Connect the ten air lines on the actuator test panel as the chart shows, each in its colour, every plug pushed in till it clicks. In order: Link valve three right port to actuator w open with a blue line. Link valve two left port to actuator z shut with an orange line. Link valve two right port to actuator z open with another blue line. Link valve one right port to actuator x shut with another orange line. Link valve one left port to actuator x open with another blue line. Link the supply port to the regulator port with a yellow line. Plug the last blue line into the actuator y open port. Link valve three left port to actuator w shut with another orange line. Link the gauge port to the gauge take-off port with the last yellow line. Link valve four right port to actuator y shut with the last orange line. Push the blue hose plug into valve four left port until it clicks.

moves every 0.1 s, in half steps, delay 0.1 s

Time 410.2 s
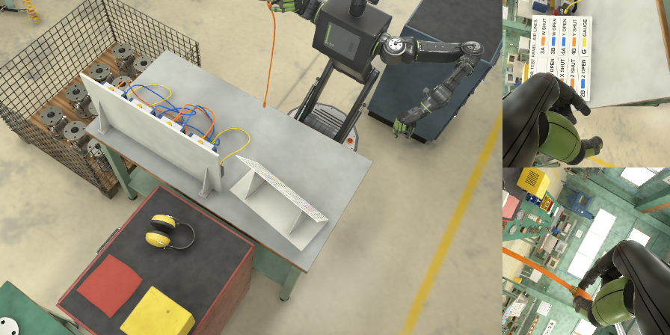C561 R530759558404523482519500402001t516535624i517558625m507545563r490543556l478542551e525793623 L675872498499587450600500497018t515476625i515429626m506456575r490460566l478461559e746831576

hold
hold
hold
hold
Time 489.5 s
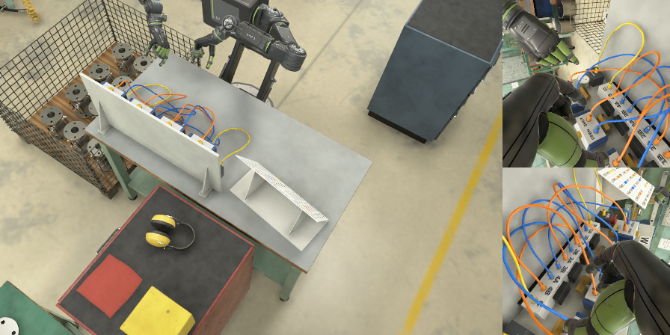C561 R403868597450566443583516446045t515505624i516588625m506544574r490540566l478539559e368830700 L459853574471566430582480447046t515495624i515412626m506456574r490460566l479461560e556821556

R488434569
R487450551504500502500
R490468531
R495482514
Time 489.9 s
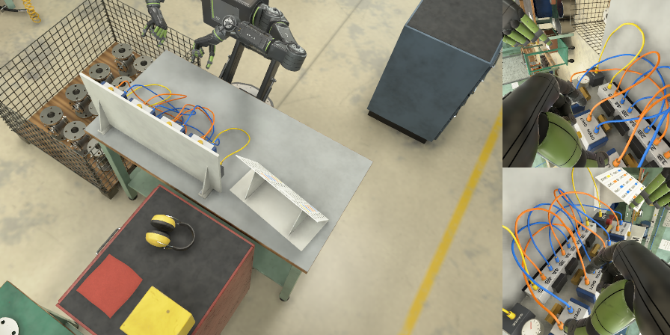C561 R401855611449565444582519447045t515505624i516588625m506544574r490540566l478539559e370830713 L459853574471566430582480447046t515495624i515412626m506456574r490460566l479461560e555821556

hold
R502498500
hold
R502498502
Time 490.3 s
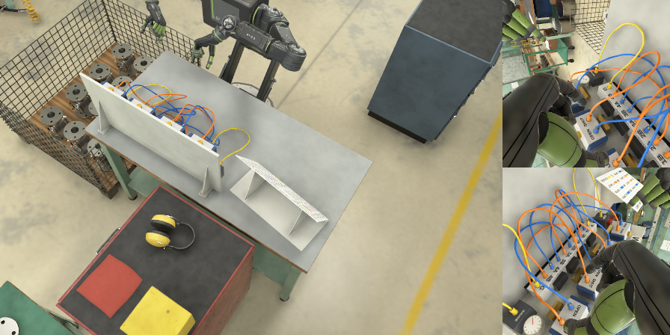C561 R400853613449566445582520447045t515505624i516588625m506544574r490540566l478539559e371830715 L459853574471566430582480447046t515495624i515412626m506456574r490460566l479461560e555821556

hold
hold
hold
hold
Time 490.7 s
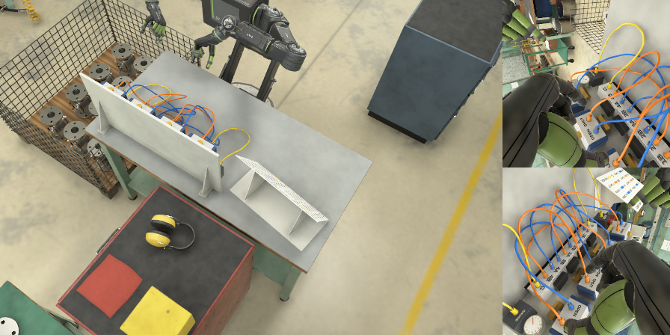C561 R400853613449566445582520447045t515505624i516588625m506544574r490540566l478539559e371830715 L459853574471566430582480447046t515495624i515412626m506456574r490460566l479461560e555821556

hold
hold
hold
hold
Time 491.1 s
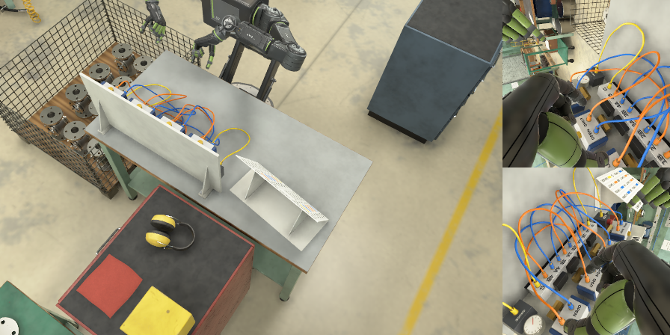C561 R400853613449566445582520447045t515505624i516588625m506544574r490540566l478539559e371830715 L459853574471566430582480447046t515495624i515412626m506456574r490460566l479461560e555821556

done
